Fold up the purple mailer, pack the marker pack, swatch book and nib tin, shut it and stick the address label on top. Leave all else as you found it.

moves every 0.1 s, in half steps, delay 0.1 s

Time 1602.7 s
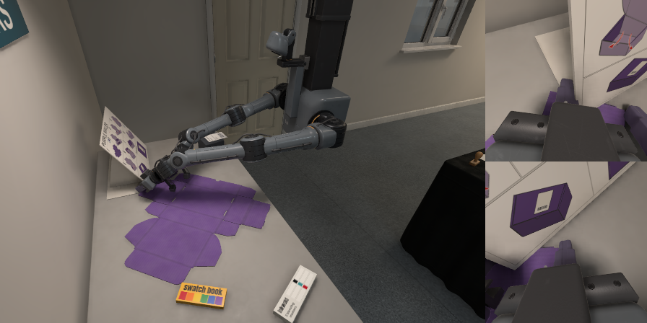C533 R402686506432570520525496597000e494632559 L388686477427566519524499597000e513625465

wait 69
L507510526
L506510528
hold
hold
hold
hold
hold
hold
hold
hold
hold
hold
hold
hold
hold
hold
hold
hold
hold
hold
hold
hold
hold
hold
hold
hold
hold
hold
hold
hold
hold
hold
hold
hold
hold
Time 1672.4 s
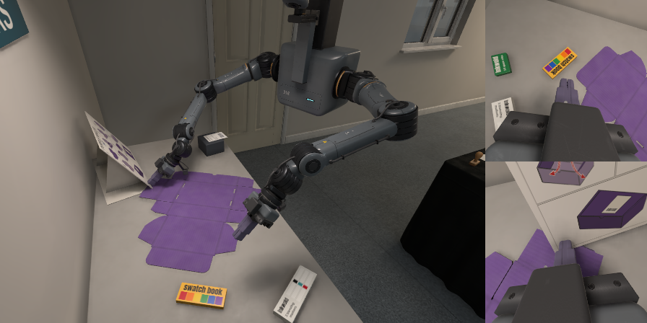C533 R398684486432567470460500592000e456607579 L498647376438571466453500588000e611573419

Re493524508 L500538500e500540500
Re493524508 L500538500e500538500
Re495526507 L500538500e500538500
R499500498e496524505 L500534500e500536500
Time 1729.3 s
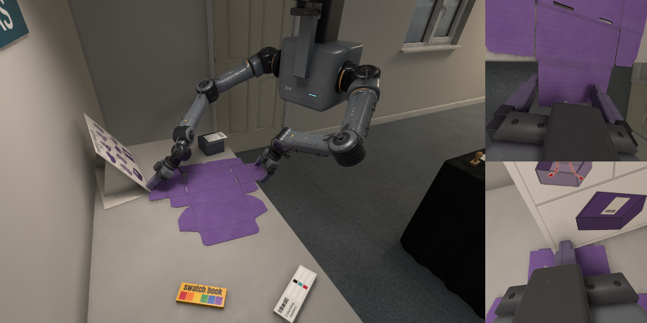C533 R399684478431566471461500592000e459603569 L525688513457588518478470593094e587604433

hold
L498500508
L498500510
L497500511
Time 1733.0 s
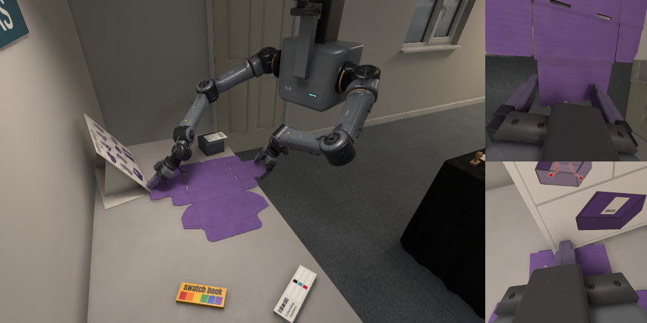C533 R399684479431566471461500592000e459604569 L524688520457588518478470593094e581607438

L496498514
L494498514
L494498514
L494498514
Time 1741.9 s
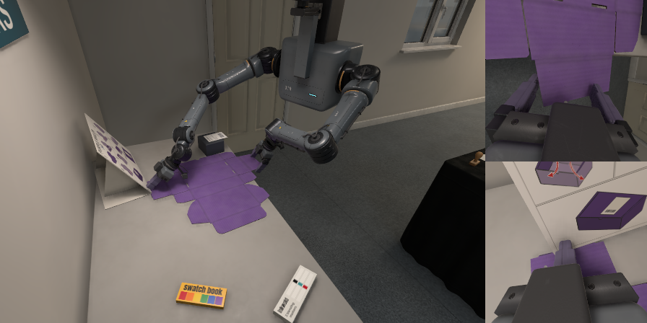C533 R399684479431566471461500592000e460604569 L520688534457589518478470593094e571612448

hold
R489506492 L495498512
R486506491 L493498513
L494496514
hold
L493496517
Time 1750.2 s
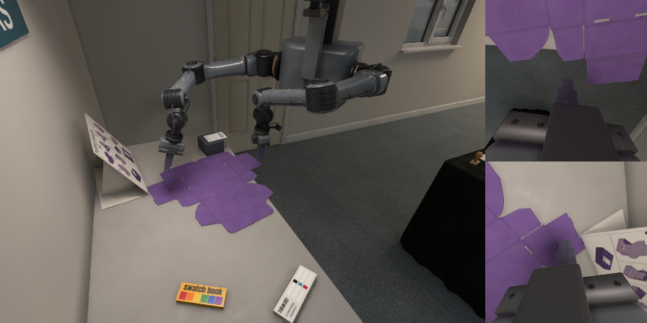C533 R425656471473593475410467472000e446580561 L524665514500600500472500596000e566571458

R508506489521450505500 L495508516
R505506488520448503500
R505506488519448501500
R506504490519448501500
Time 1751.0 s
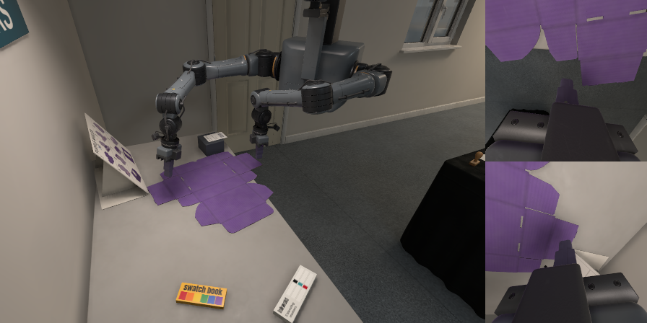C533 R427659466486598486462482409000e449576547 L523667517500600500472500596000e564573461

R505506488513448500500
R507508487512446498500e517486459
R507508487512446498500e520480457
R505506488512446496500e521486455
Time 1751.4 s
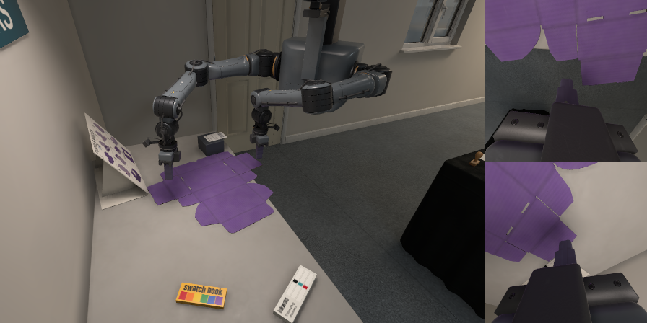C533 R428660464491599491498491400000e453574538 L523667517500600500472500596000e564573461

R505508488511446494500e527494456
R507512487511448494500
R509512484509450495500
R510514481506456494500
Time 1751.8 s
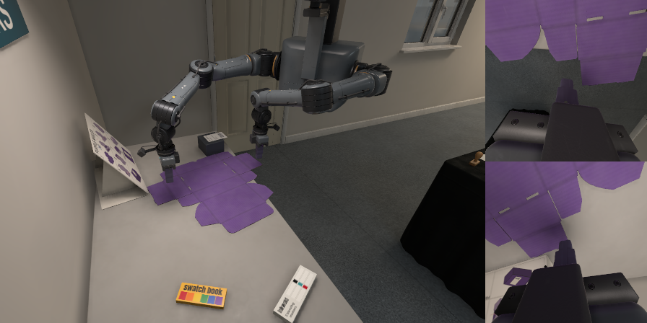C533 R430662461498600498542499409000e459572528 L523667517500600500472500596000e564572461

R511520478503474496500
R512524476
R508516485
R503504494501500502500
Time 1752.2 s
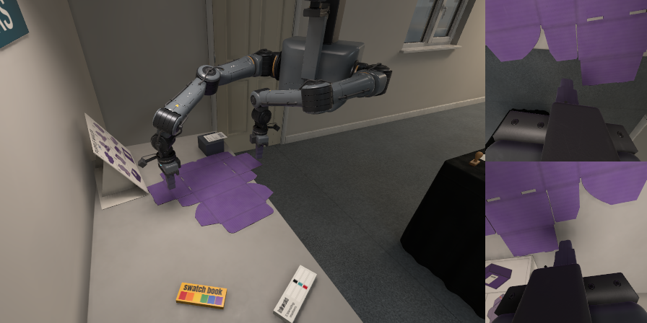C533 R432667456500600500556500417000e466575518 L523667517500600500472500596000e564572461

hold
R498500501500500500500
hold
R500502500
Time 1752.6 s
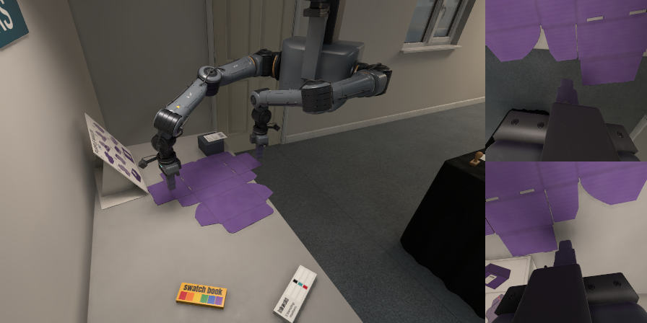C533 R432667456500600500556500417000e468576517 L523667517500600500472500596000e564572461

R500510500e500510500 L500510500e499504503
R500526500e500526500 L500526500e497522504
R500540500e500538500 L501540502e499538503
R500546500e500544500 L501546502e498546501
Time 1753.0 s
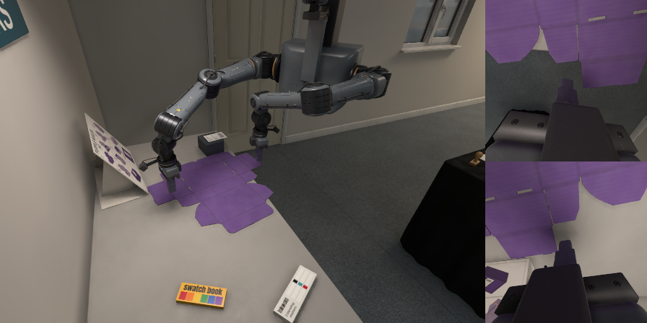C533 R432671456500600500556500417000e468579517 L523671516500600500472500596000e564574462

R500544500e500544500 L500544500e500544500
R500536500e498538501 L499536498e500538500
R500522500e496524502 L500522500e500524500
Re498508501 L500506500e500510500
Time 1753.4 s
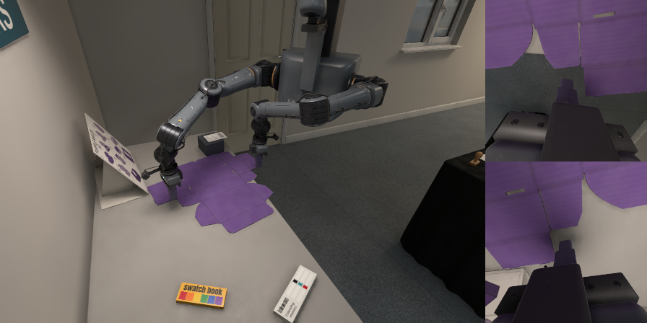C533 R432680456500600500556500417000e468588517 L523680516500600500472500596000e564584462

hold
hold
hold
hold
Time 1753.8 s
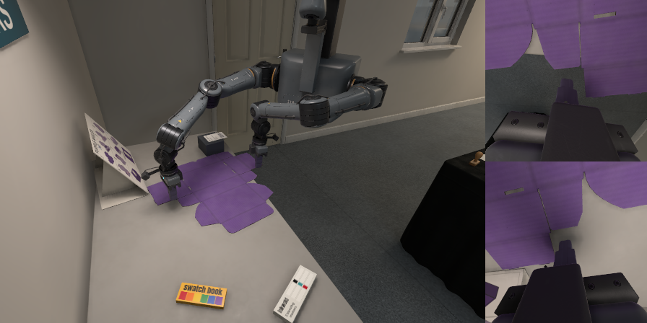C533 R432680456500600500556500417000e467589517 L523680516500600500472500596000e564585461

R502514499 L500514500
R501528497 L500528500
R502534499 L501532502499500498500
R504530498 L500528500
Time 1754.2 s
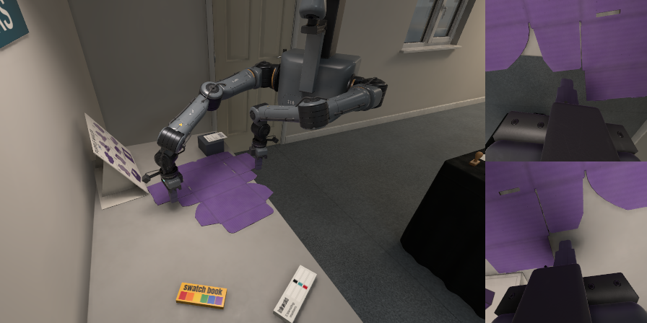C533 R432683455500600500556500417000e469591516 L523683516500600500472500596000e564587462

R499526498500498500500 L500524500
R500520500 L499518498
R510512506500500500500 L492510493
R515504510 L485502490
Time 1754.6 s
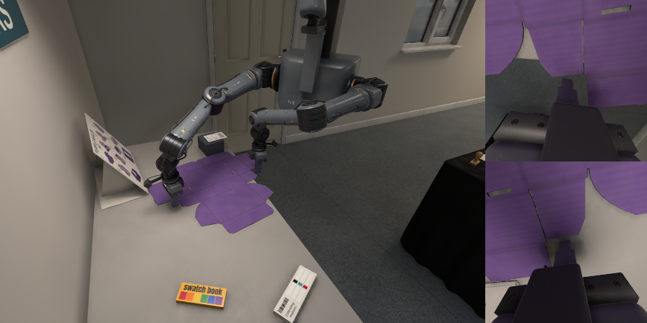C533 R433689455500600500557500418000e471596514 L523689516501600500472501596000e563590463

R515502510 L487500493
R511502508 L492500493
R510500511501502497500 L495498487
R510496511503506496500 L501496477499502503500
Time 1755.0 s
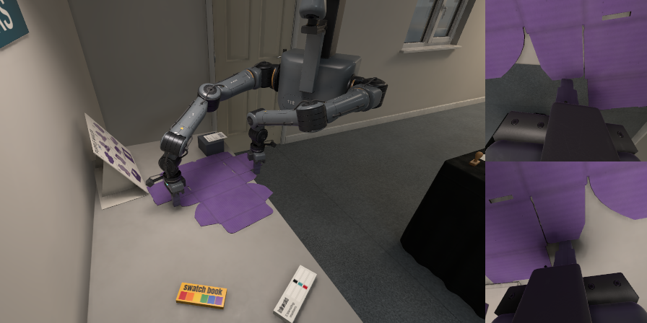C533 R434689456499600499556500417000e467594519 L522689515502600500472500596000e563590463

R509498509503510496500 L511496460496508502500
R508500507503516496500 L518498445495510503500e522480468
R507502512503520496500 L523498431493512504500
R505502513503524496500 L522496423493516504500
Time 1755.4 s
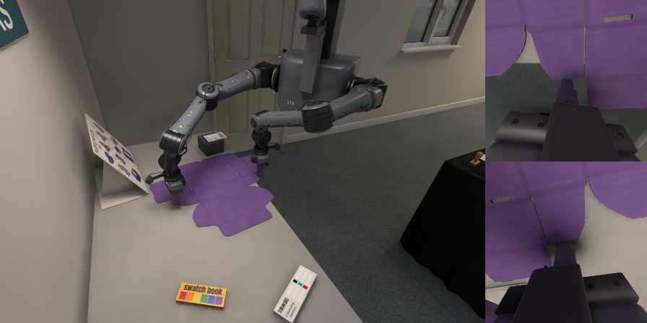C533 R433688457498600499548500412000e465593520 L526689507502600499478501598000e566588458

R500502513502526495500 L519496415492518502500
R499504512502526495500 L512498412492516502500
R498502513503526496500 L507498410495516503500
R500502513503526496500 L503498412495516503500e537472467
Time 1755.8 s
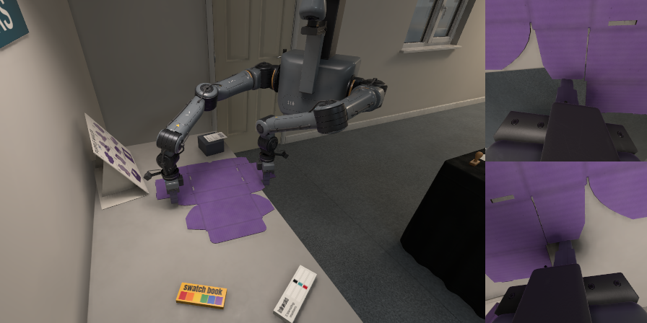C533 R431688460498600499529499404000e464594522 L532688490503600495491505599000e574585449

R502502512503526496500 L502496413493516504500
R503502514502528495500 L497496413493518504500
R504502516500528496500 L495498414493518504500
R507502517501526497500 L492496416494516506500
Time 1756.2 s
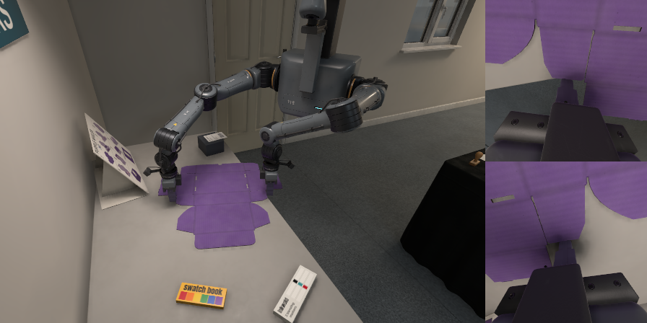C533 R429688463499600500509500400000e463595523 L534688471502600491504509600000e582580443

R511502517501528497500 L489498415494516506500
R513500516500528496500 L489498415493518504500e524484485
R514500518500528496500 L483496416493518504500e518482491
R513500516501528497500e484496525 L478496419494518506500e513484491
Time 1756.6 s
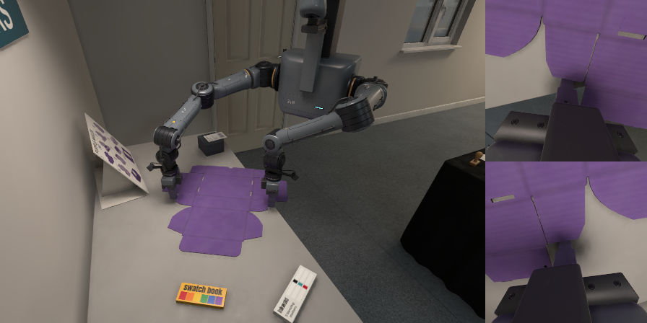C533 R429688467499600500487500401000e459595529 L534688453500599486517513598000e588577439

R516502517501528497500e486496525 L476496420494524506500
R519500515498528496500e484492526 L473494419494528506500e516504492
R520500517498528496500e484492526 L467498420494530506500e518518491
R523500517498528496500e484496525 L464498424494530506500e516522492
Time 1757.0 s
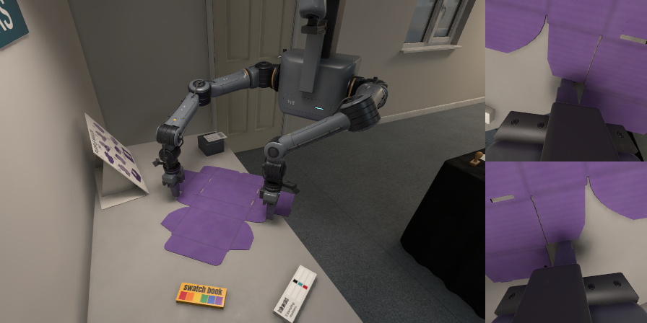C533 R431688471499600500468500405000e455594535 L530688437496598483531518593000e591576437

R526500516499530498500 L462498428494530506500e512518493
R529498516499530498500 L461498430495532507500e503514496
R531496515498530496500 L458496434495532507500
R530498514498530496500e489492522 L453496437493530508500
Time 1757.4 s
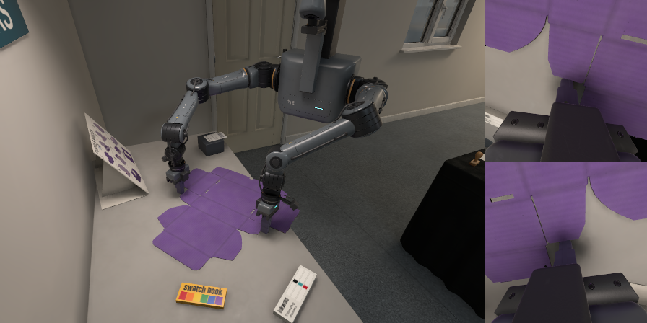C533 R435688476499600500445500416000e452594541 L523688418488597480553523581000e593580435

R533502516501528497500e491498521 L452500444493532508500
R539498518499528498500e491500525 L451498449495532507500e489522506
R542498516499530498500 L450496452496530509500
R542500516498530496500 L451500458494530510500
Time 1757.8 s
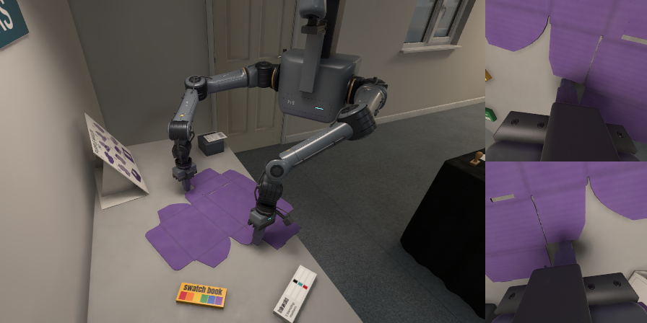C533 R442688481499600501428500431000e449593547 L514688404480595478569530566000e591583437

R545498517498528496500 L453498466494532510500
R546498519499528498500 L453500475495530512500e495528507
R542498516497524499500 L458500484496526514500
R538500516497520499500 L465500494496522514500
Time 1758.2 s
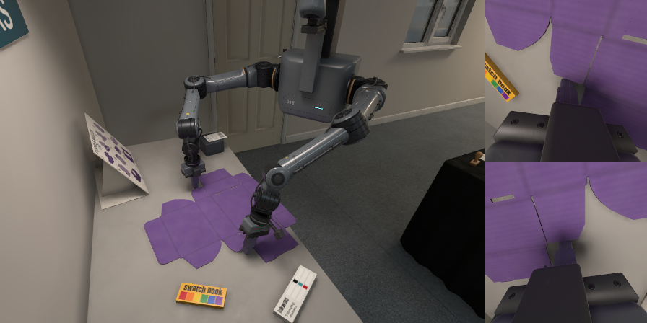C533 R451688486499600501415500448000e448594553 L505687395468593479579538549000e588588439

R529500512499514498500 L474498502495516512500
R516500509499508498500 L483500507498510508500
R506502511 L493504499
R496500514 L502504490502502504500
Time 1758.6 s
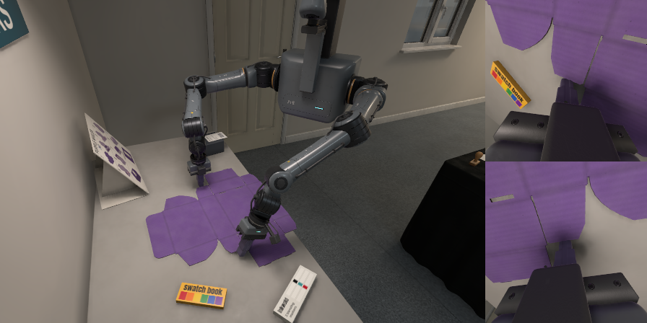C533 R455689489499600501410500456000e447595556 L501687394461590480580544539000e589590438

R492486515e494480514 L507488487
R496468509e494464510 L506468490
R496464505e496468505 L501464493
R496472505e498474508 L500470496
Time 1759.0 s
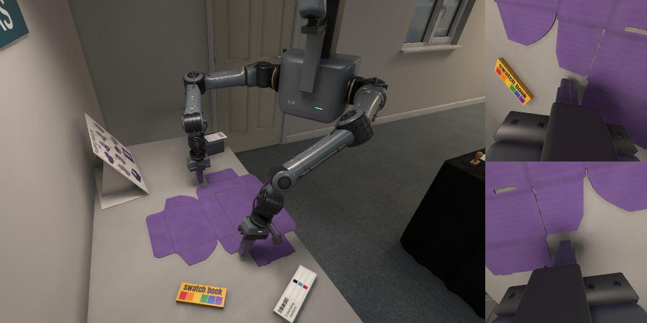C533 R455685492500600500410500456000e446591559 L502685392459589480580545539000e591589437

R499484503 L502486499
R501496502
hold
hold
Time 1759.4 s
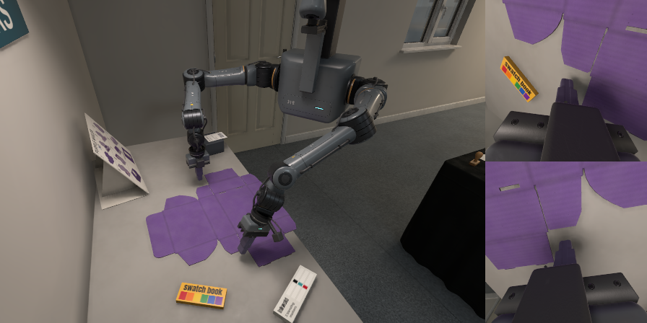C533 R454681492500600500410500456000e445588560 L502681392459589480580545539000e591586437

R500480500500500500540e499486503 L500476500500498500500
R498458501498502501540e496476509 L501454502502494499500
R493440504494506501540e493474529 L508444507512478501500
R484436513487512500540 L514446518521462500500
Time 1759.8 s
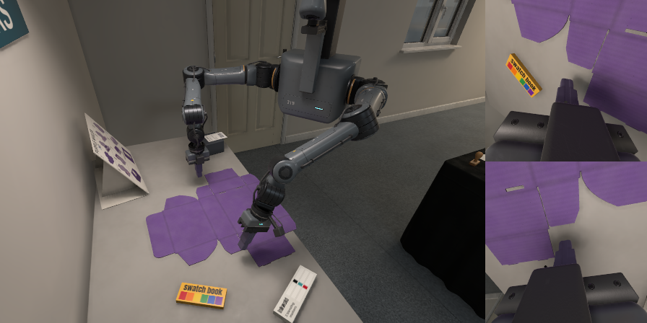C533 R454675492499600499410499457004e445585561 L502674392460590480578544544000e592583436

R462448531480520501540 L522458525524454499500
R439468551476526501540 L528478532526450498500
R429480558471528502540 L530486536524448499500
R425488560466530500539 L531488533523448497500
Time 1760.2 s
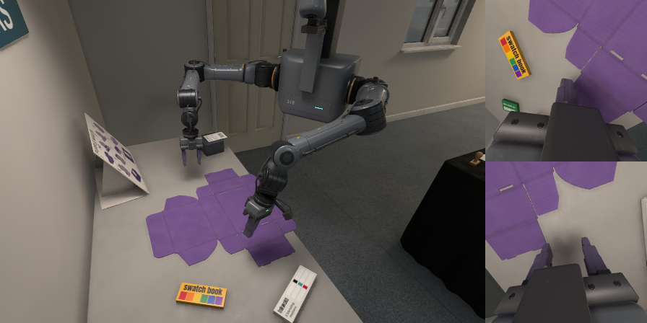C533 R444665500497598483404492473062e444583580 L508666398467593484556533576000e596577434

R425490560465530498500 L529490530523448497500
R424490561464530496500 L529490530520448496500e513494495
R424488558463530495500 L530490532520448494500e512494496
R427490559465528494500 L530490532520446494500e512496496
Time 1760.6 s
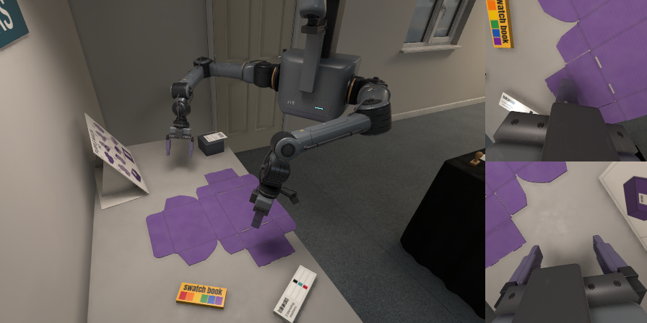C533 R427663514492591458400490499094e451585609 L514663405475596488522518596000e600577432

R431490554469522494500 L530490532518446495500
R437492552474518493500 L531488533515448494500
R448494543481514494500e525504534 L531488533515452494500
R457494534486510496500e517508523 L530490532512458493500e514480497
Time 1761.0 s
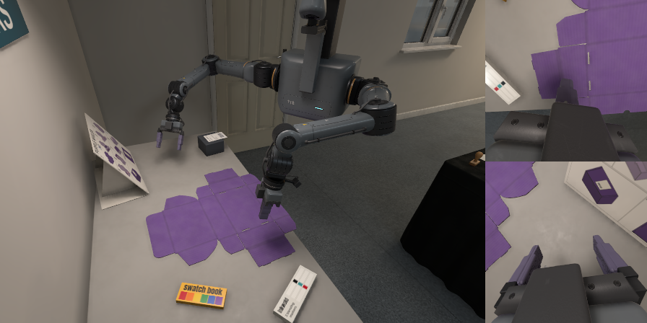C533 R414661524488581443401496515094e460585626 L520661411482598491487507599000e603577431

R469496523490506498500 L527490526509468495500e509470500
R481498515495504498500 L520490521505478497500e509476500
R490500507 L513496511e504488500
L504500503502498499500e498496501
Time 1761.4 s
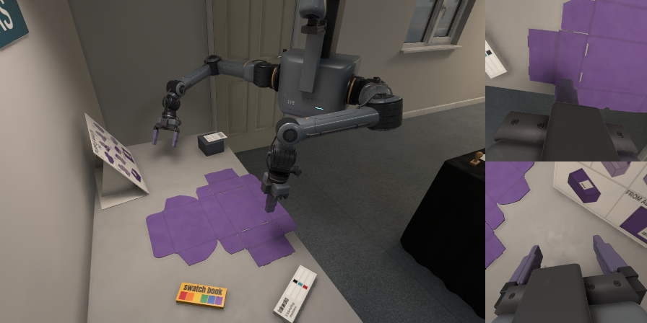C533 R406660530487577437402500521094e463586629 L527659418487599494461501592000e606572431

L500500500e498498501
hold
B500499500
B496494500
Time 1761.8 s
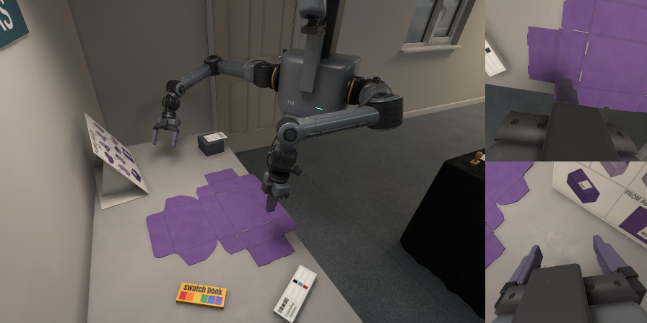C533 R406660530487577437402500521094e463586629 L527659418488599495461500592000e606572431

B488484500
B480472500
B474462499
B470456499
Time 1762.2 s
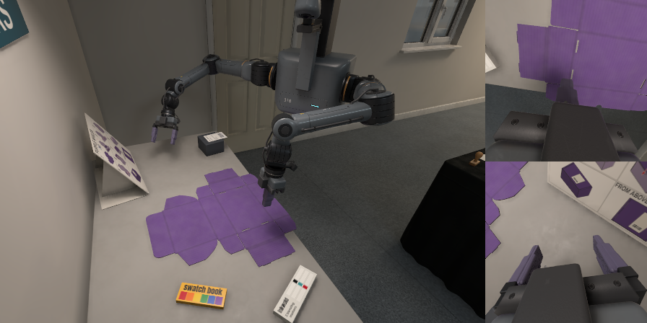C533 R402660540487577437402500521094e460586636 L523659427488599495461500592000e603572438

B467453500
B466452500
B468454500
B472460499
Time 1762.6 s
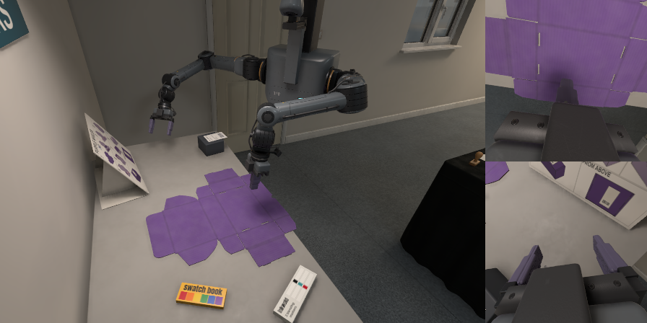C533 R393660561487577437402500521094e450586660 L514659448487599495461500592000e593572461

B478468499
R503500494 B485479500
B493490500
hold
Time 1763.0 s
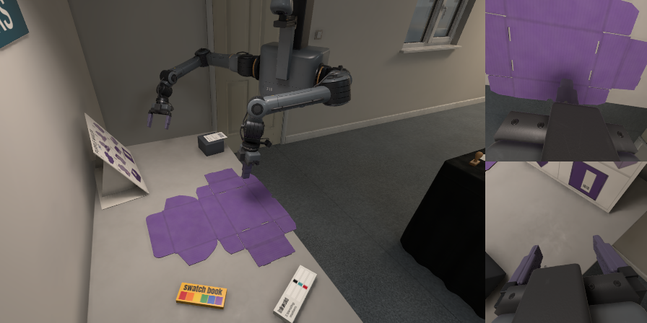C533 R385659579487577438402500521094e443586677 L506659466487599495461500592000e585572478

hold
hold
hold
hold
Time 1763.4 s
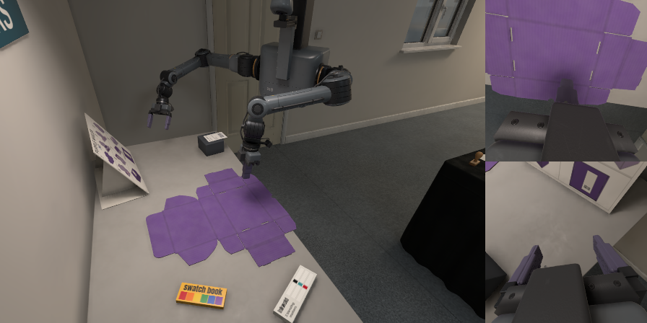C533 R386660578487577437402500521094e443586677 L506659465487599495461500592000e585572478

hold
hold
R480508492498500501500
R458518484496500500500
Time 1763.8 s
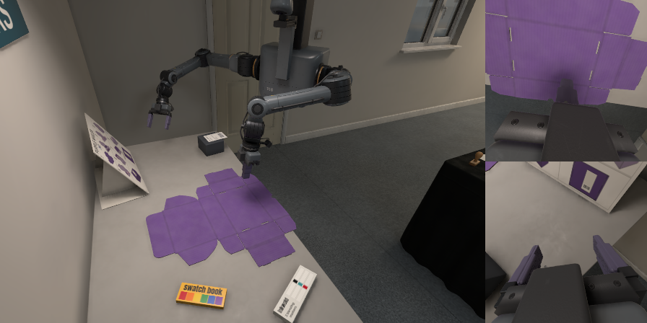C533 R385660578486577437402500521094e443586677 L506659465487599495462500592000e585572478

R439526475494500501500
R426530471490500503500
R421536470490500503500
R417536467490500503500
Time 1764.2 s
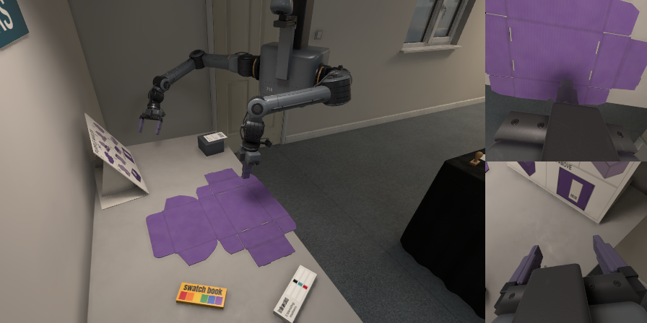C533 R373665574486574434402500521094e436586668 L506659465487599495462500592000e585572478

R417536467490500503500
R420536468492500502500
R437536466494502501500
R458538463495502503500
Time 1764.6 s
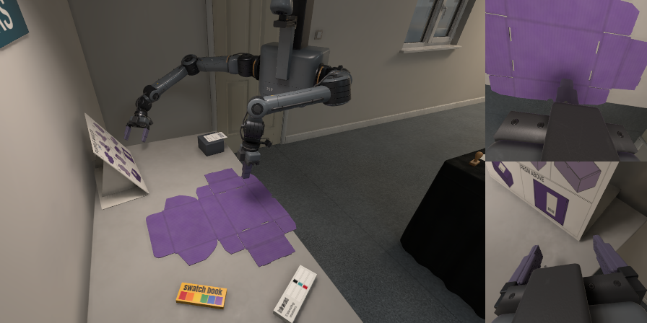C533 R355673566486569429402501520094e428590649 L506659465487599495462500592000e585572478

R479536464
R491532466
R496526471
R497522477
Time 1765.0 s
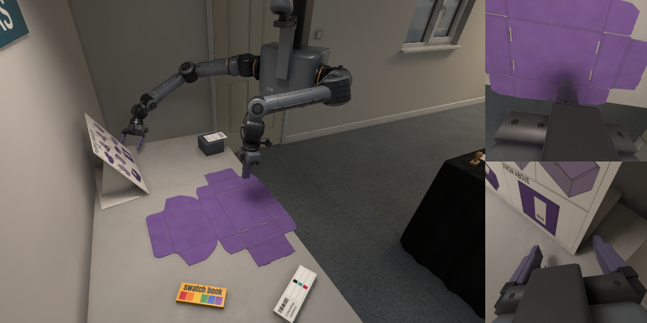C533 R349682558485567427402500520094e426597635 L506659465487599495462500592000e585572478

R498512488
hold
R500500500
hold
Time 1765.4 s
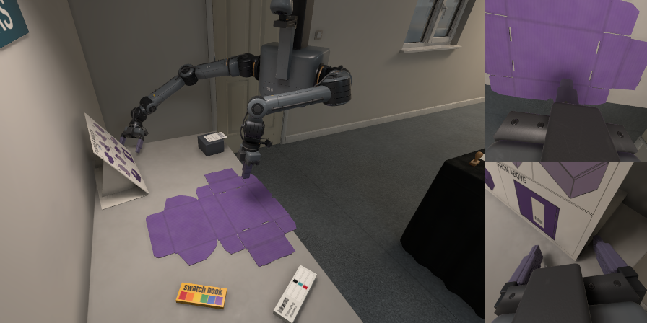C533 R349684555484567427402500521094e426600632 L506659465487599495462500592000e585572478

R502500499
R511500499
R520500499
R525500500
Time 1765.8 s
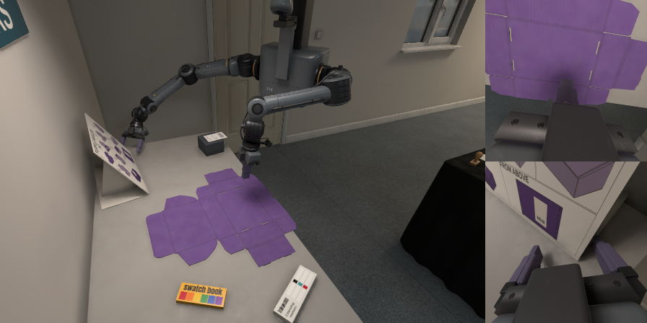C533 R350684555484567427402500521094e426600633 L506659465487599495462500592000e585572478

R528500501
R530500505
R529500507
R529500507
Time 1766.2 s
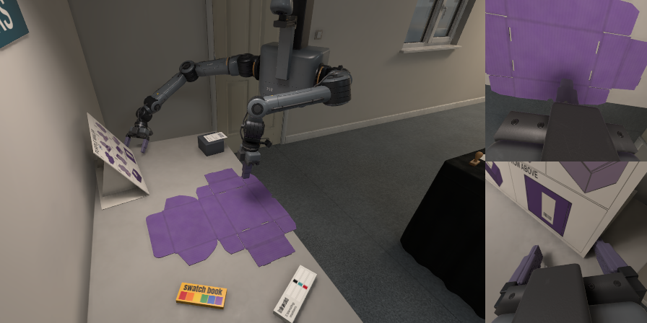C533 R356684556484567427402500521094e426597639 L506659465487599495462500592000e585572478

R529500507e503484523
R529500507
R529500507
R529500507
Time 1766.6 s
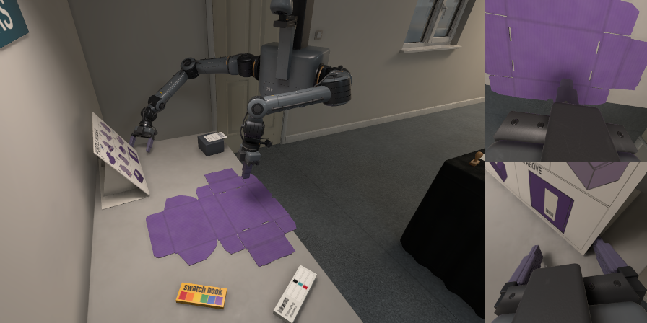C533 R363684557484567427402500521094e427594644 L506659465487599495462500592000e585572478

R529500507
R529500507
R529500507
R529500507
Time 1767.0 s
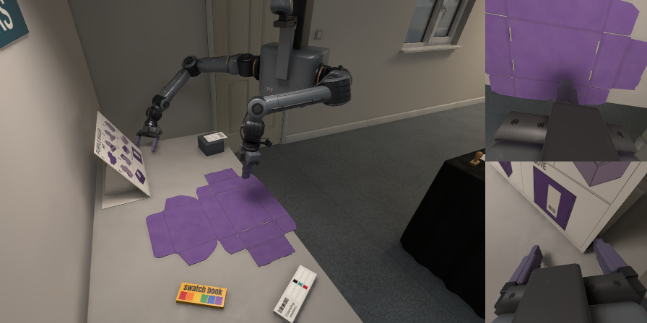C533 R369684559484567427402500521094e428593650 L506659465487599495462500592000e585572478

R529500507
R529500507
R524500507
R514500504
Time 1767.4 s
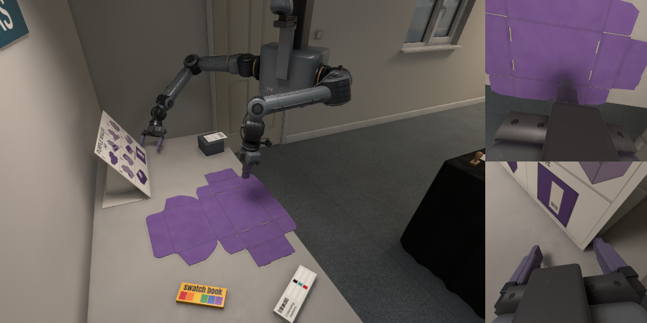C533 R376684561484567427402500521094e430591655 L506659465487599495462500592000e585572478

R504500500
hold
hold
R507500505
R514500509
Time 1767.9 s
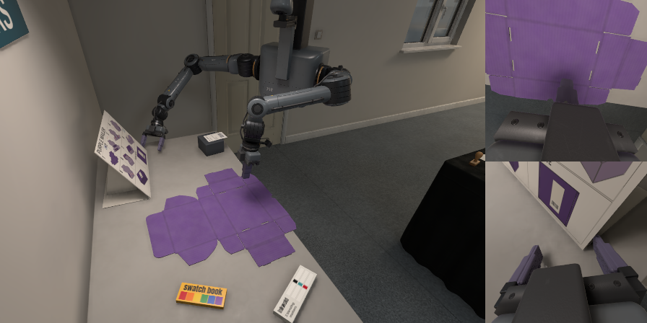C533 R377684561484567427402500521094e431591656 L506659465487599495462500592000e585572478

R517500511
R515500512
R515502510
R512500510
